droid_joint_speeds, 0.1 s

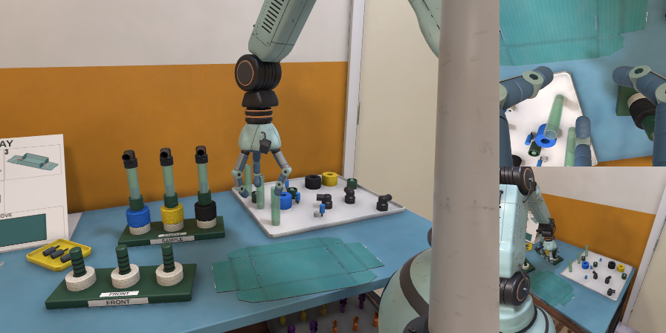R joints -11 20 120 -1 35 -22, 399 81 161, -1 1 -100, 83 55 0, 67, tips 0 -42 147, 36 21 147, -36 21 146. Torso joints 307. Base. Camera -154 449 406, 82 -50 -28, -53 -85 -3

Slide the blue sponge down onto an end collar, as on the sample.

[0.48, 0.15, -0.27, 0.05, 0.10, -0.63, 0.52, 0.000, 0.000, 0.000, 0.000, 0.000, 0.000, 0.000, 0.000, 0.000, 0.000, 0.000, 0.000, 0.00]
